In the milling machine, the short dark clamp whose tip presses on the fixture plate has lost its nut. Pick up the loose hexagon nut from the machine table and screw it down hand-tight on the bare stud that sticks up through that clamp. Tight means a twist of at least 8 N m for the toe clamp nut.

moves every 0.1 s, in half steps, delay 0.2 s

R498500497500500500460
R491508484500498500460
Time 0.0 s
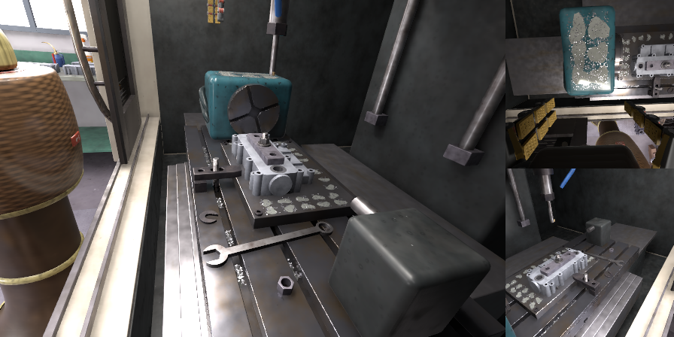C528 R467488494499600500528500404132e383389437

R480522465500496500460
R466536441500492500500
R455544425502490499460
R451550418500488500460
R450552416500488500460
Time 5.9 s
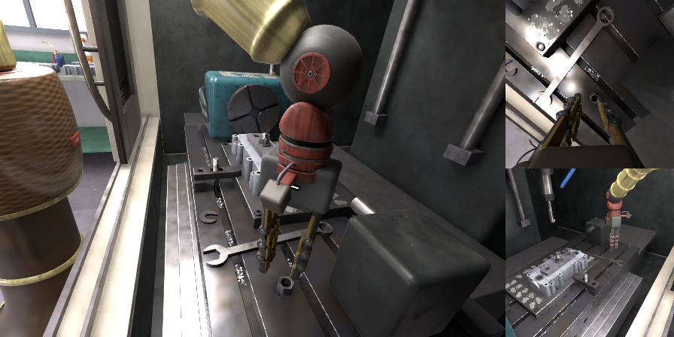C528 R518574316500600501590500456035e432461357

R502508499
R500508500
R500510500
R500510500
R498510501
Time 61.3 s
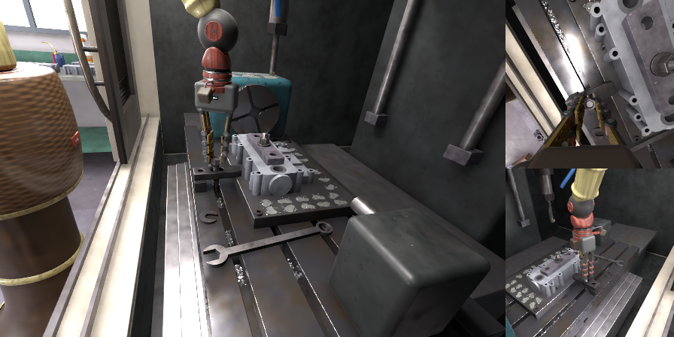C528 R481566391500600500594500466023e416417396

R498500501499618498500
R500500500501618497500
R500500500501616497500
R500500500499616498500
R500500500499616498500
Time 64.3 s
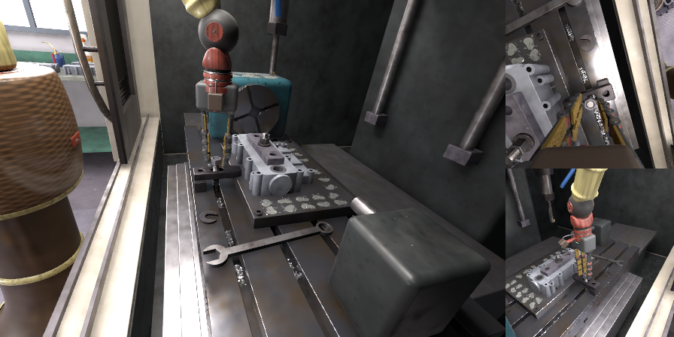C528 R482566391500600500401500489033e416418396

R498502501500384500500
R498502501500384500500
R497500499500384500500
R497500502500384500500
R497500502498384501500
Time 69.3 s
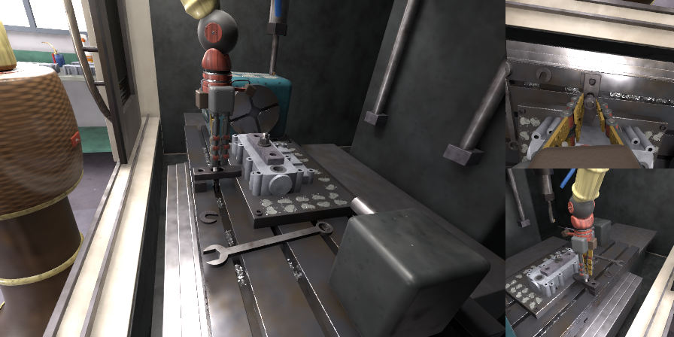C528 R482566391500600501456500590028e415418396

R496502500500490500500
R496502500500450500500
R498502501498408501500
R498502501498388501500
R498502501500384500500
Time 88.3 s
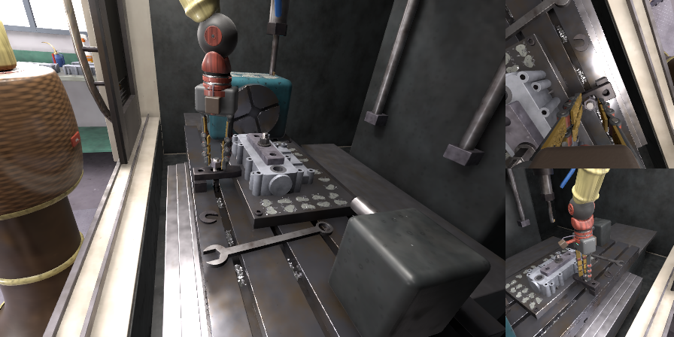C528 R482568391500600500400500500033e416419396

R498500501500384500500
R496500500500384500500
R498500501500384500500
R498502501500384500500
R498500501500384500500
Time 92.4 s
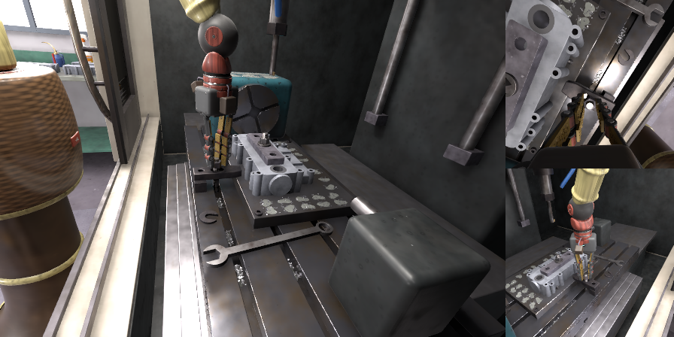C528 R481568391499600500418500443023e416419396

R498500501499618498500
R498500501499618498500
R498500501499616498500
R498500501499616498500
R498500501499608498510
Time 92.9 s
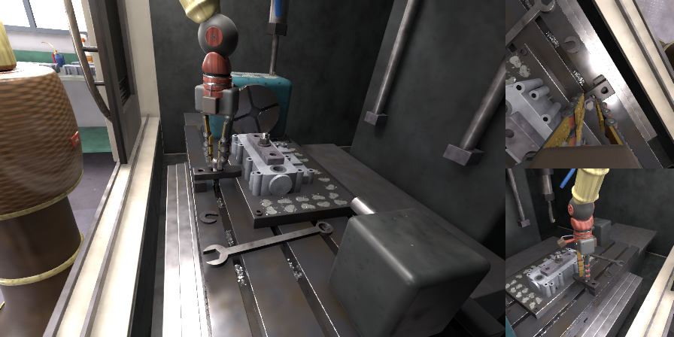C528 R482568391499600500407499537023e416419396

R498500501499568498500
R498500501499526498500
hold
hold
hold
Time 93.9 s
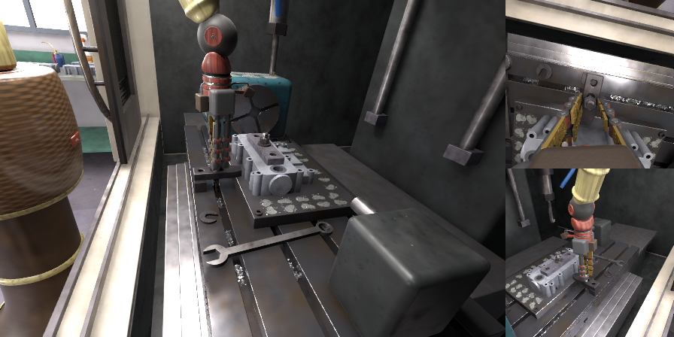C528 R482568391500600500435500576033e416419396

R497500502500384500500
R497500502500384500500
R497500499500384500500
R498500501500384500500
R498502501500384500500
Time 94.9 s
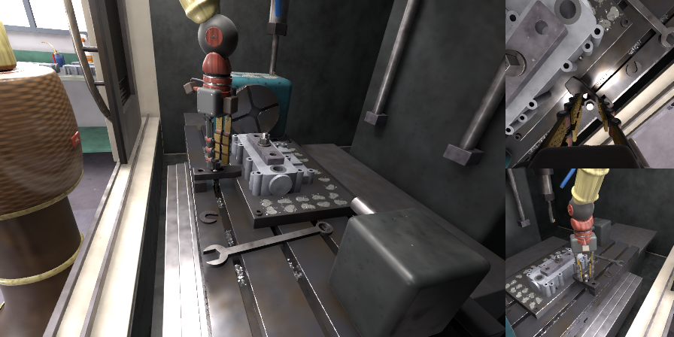C528 R482568391500600500474500403033e416419396

R498500501500384500500
R498502501500384500500
R498502501500384500500
R498500501499384498500
R498500501499384498500
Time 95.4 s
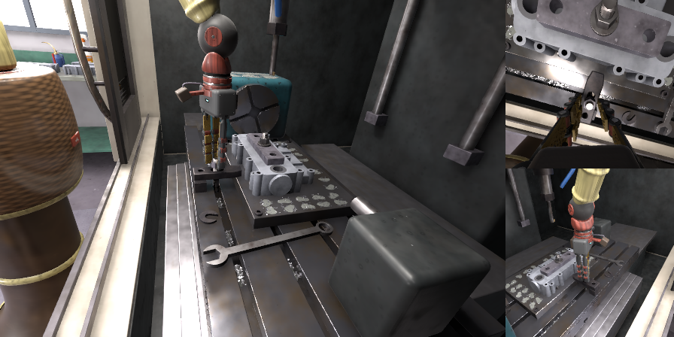C528 R482568391500600501574501433033e416419396

R497500502498384501500
R497502502498384501500
R498500501500384500484
R497500499500384500500
R497500499500392500500
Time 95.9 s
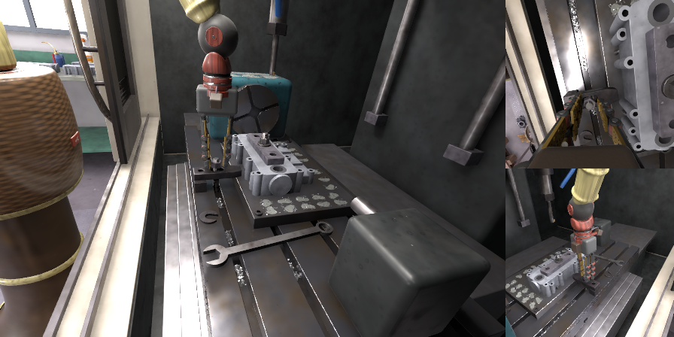C528 R482568391500600500597500524033e416419396

R497502502500432500500
hold
Re510486501
R498500501499500498500
hold
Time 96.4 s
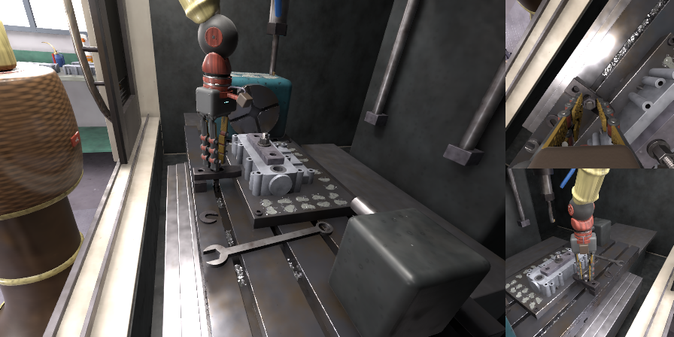C528 R482568391500600500556500583027e416419396

R498500501500500500500
hold
hold
R498500501500548500500
R498500501500596500500
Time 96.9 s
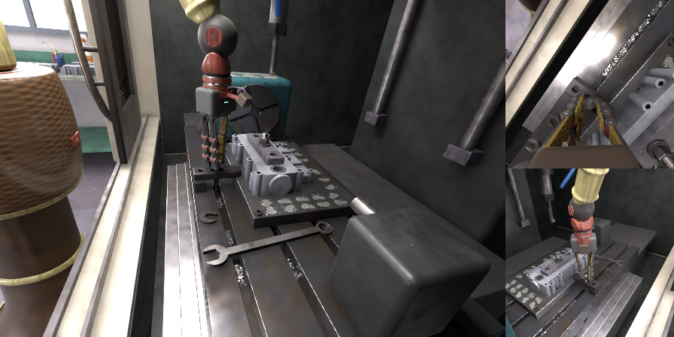C528 R482568391500600500556500583023e417419396

R498500501502616499500
R498500501502616499500
R498500501500616500500
R499500503499616498500
R499500503501618497500
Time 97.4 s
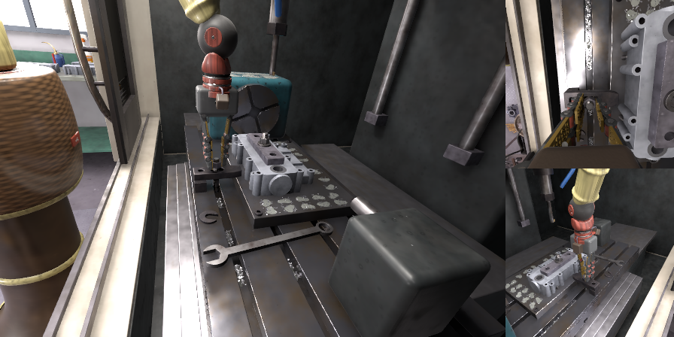C528 R481568390500600500598500520023e417419396

R499500503501618497500
R499500503499616498500
R499500503501616497500
R500500500501616497500
R500500500499616498500
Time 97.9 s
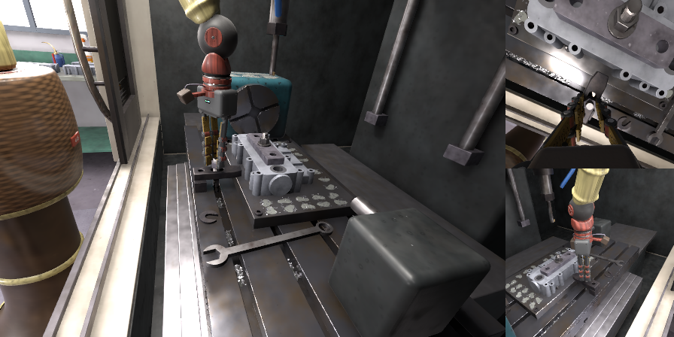C528 R481568391500600500554500416023e417419396

R500500500499618498500
R500500500501618497500
R500500500501616497500
R500500500499616498500
R500500500499616498500
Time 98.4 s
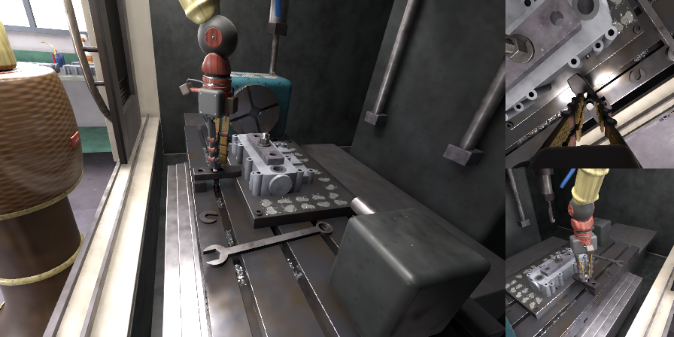C528 R481569391500600500459500409023e417419396

R500500500501618497500
R500500500501618497500
R500500500499616498500
R498500501499616498500
R498500501499616498500
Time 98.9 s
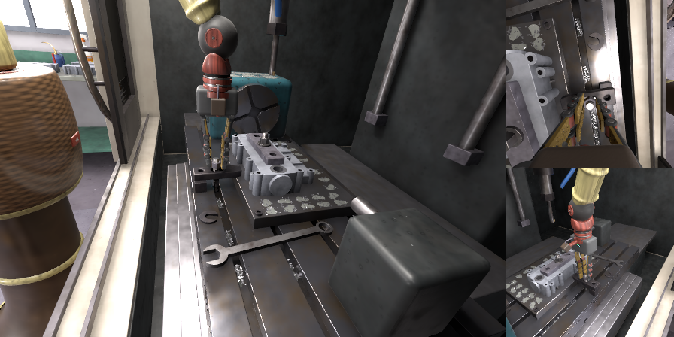C528 R481569391499600500400499494023e417419396

R497498499499616498500
R497498499499610498510
R498498501499570498500
hold
hold
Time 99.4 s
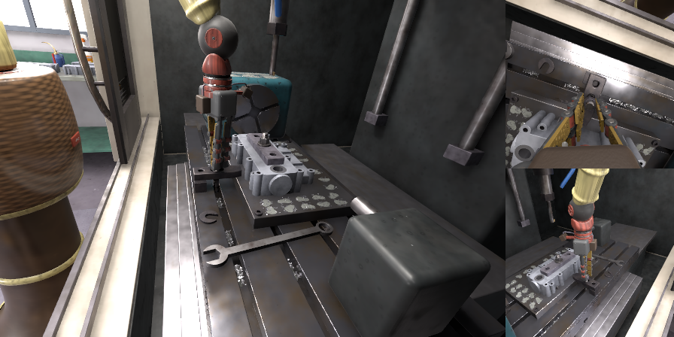C528 R482569391500600501452499588023e417419396

hold
hold
R496502500500492500500
R497502499500452500500
R498502501500408500500
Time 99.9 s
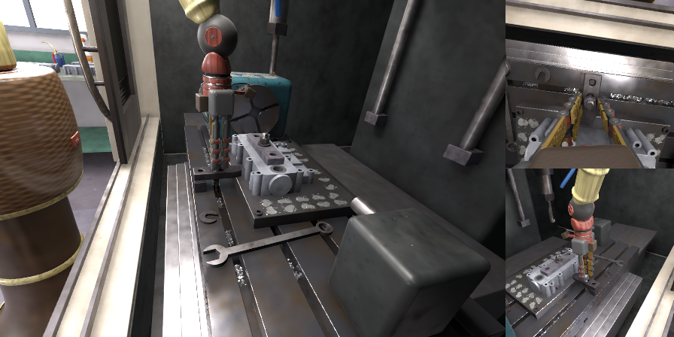C528 R482568391500600500456500590033e416419396

R498502501500388500500
R497502502500384500500
R497500502498384501500
R497500502498384501500
R498500501500384500500
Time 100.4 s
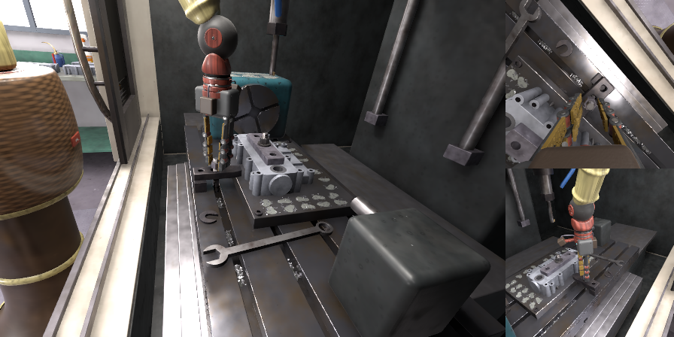C528 R482569391500600501405500532033e416419396

R497500499500384500500
R497500499500384500500
R498502501500384500500
R498502501500384500500
R497500502500384500500
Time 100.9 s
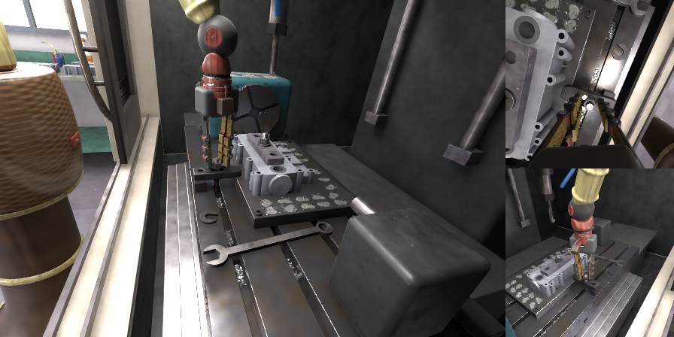C528 R482569391500600500436500423033e416419396

R497500502500384500500
R498500501500384500500
R498500501499384498500
R498500501499384498500
R497500502498384501500
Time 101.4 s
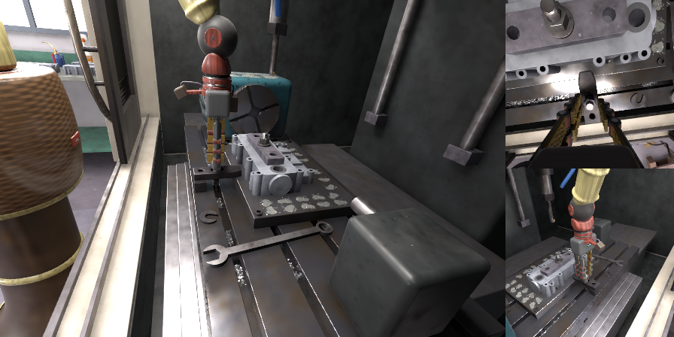C528 R482569391500600501528501404033e416419396

R498500501498384501500
R498502501500384500500
R498502501500384500500
R498500501500384500500
R497500502500384500484
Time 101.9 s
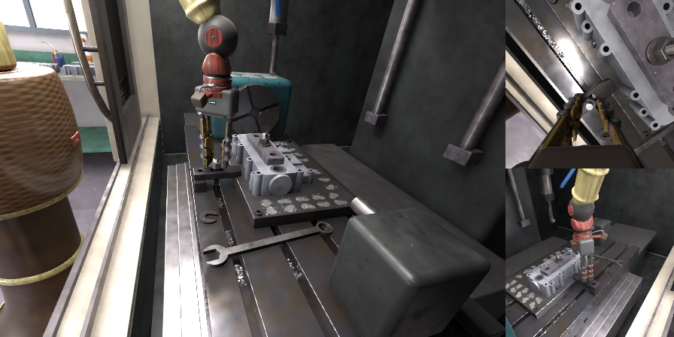C528 R482569391500600500598500481033e416419396

R497500502499384498500
R498500501499392498500
R498500501500432500500
R497502499500476500500
hold
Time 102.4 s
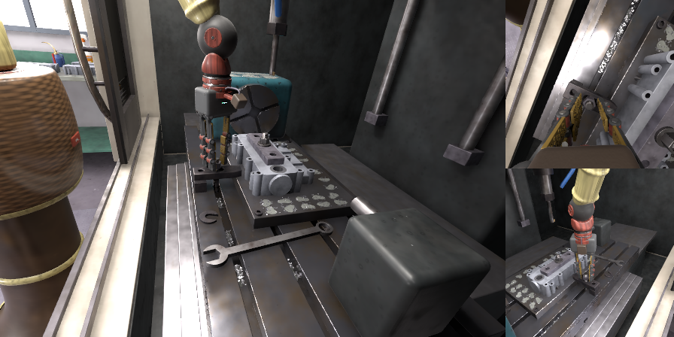C528 R482569391500600500564500577033e416419396

hold
hold
hold
R497500502500548500500
R497500502500598500500
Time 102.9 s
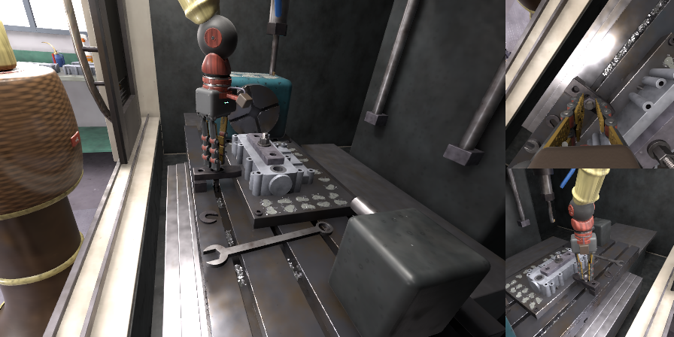C528 R482569391500600500556500583023e416419396

R498500501500616500500
R498500501500616500500
R499500503500616500500
R499500503502616499500
R499500503501616497500
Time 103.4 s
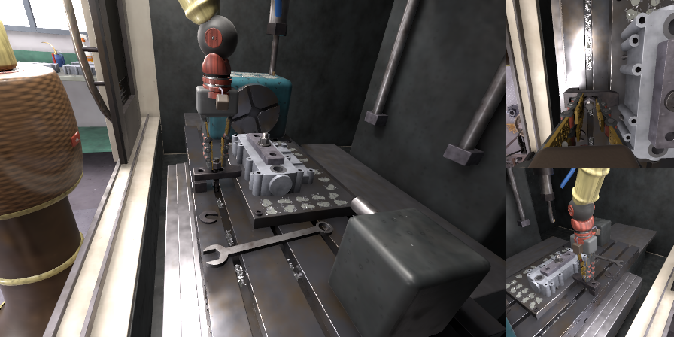C528 R481569390500600500598500519023e416419396

R499500503500616500500
R499500503502616499500
R499500503501618497500
R501500502499618498500
R501500502501616497500
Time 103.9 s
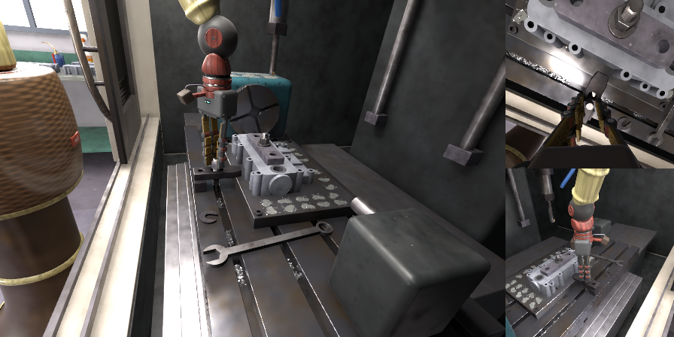C528 R481569391500600500563500422023e416420396

R501500502501616497500
R500500500499616498500
R500500500499616498500
R500500500501618497500
R500500500499618498500
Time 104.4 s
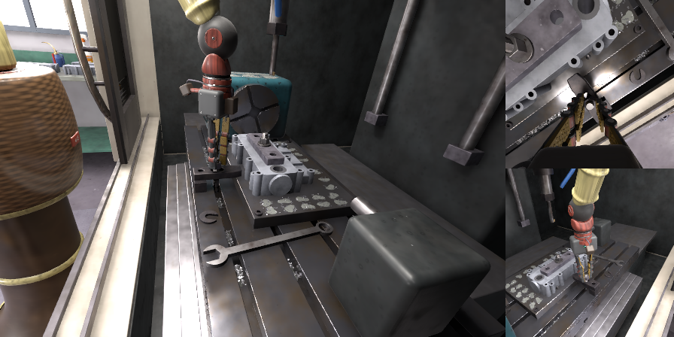C528 R481569391499600500450500413023e416420396

R500500500499616498500
R500500500501616497500
R500500500499618498500
R499500498499618498500
R497500499499616498500
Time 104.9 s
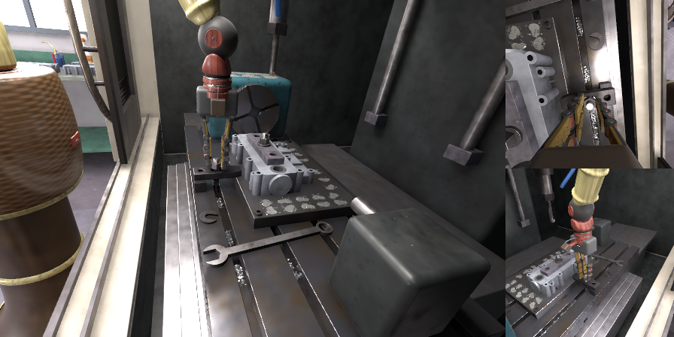C528 R481569391499600500400499504023e416420396

R497500499499616498500
R497500499499608498510
R497500499499568498500
R497500499499524498500
hold
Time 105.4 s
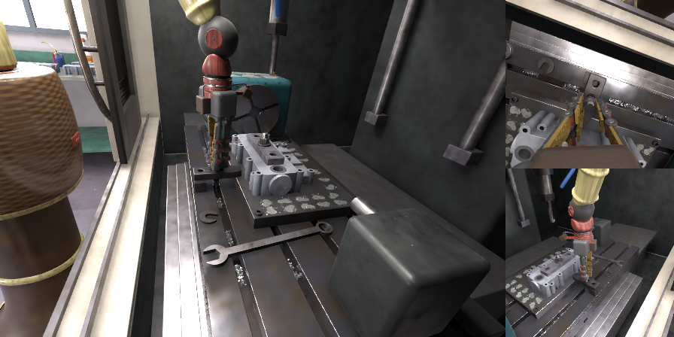C528 R482569391500600501452499588023e416420396

hold
hold
R498502504500492500500
R498502504500452500500
R498502501500408500500
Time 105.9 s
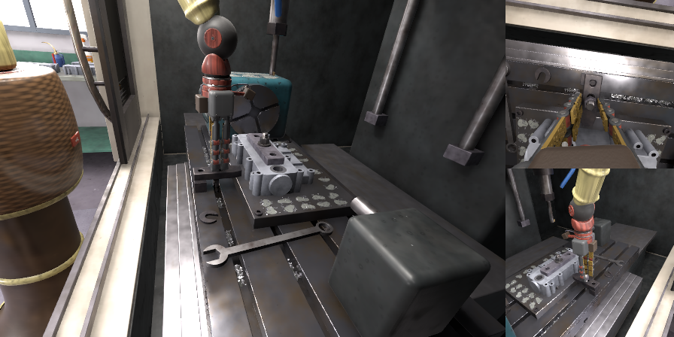C528 R482569390500600500456500590034e416420396

R497500499500388500500
R496500500498384501500
R497500502498384501500
R497502502500384500500
R498500501500384500500
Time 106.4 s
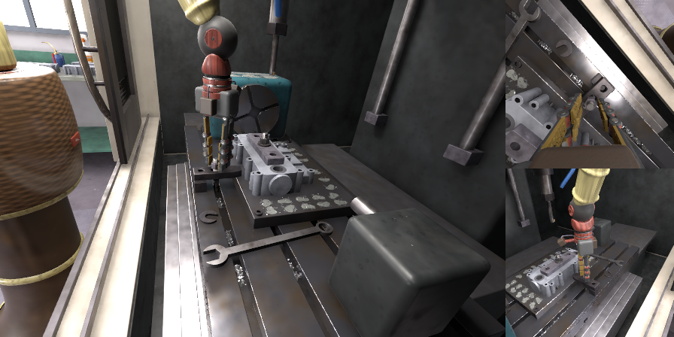C528 R482569390500600500405500532033e416420396

R498500501500384500500
R498500501500384500500
R498502501500384500500
R498502501500384500500
R498500501500384500500
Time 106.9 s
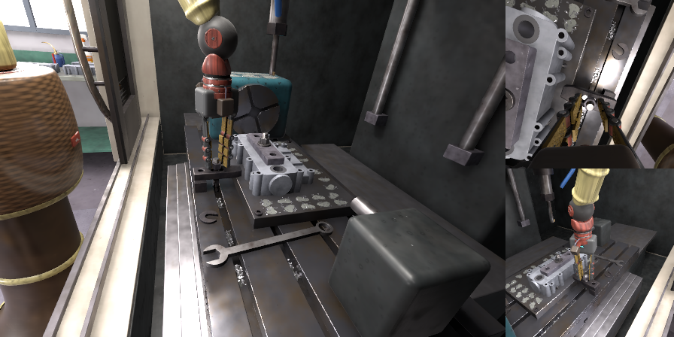C528 R482569391500600500428500431033e416420396

R498500501500384500500
R498500501499384498500
R496500500497384499500
R496500500498384501500
R498502501500384500500
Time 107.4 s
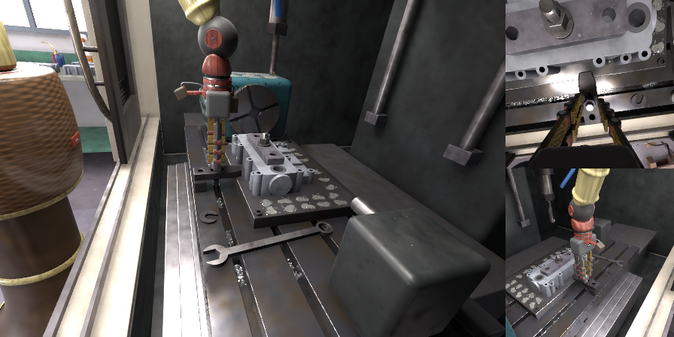C528 R482569391500600501528501404033e416420396

R498502501500384500500
R498500501500384500500
R498500501500384500500
R497500502500384500500
R497500502499384498484
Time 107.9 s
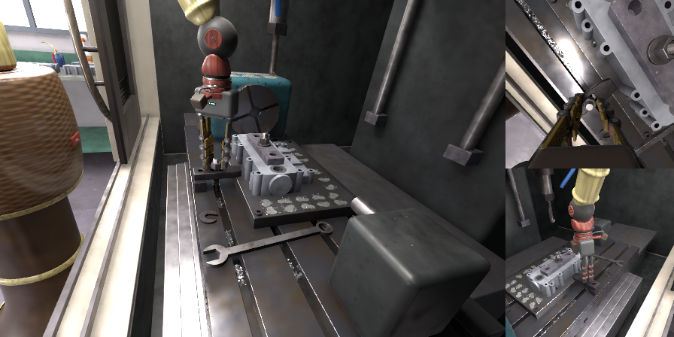C528 R482569391500600501598500481033e416420396

R498500501499384498500
R498502501498392501500
R498502501498432501500
R497500502500476500500
hold
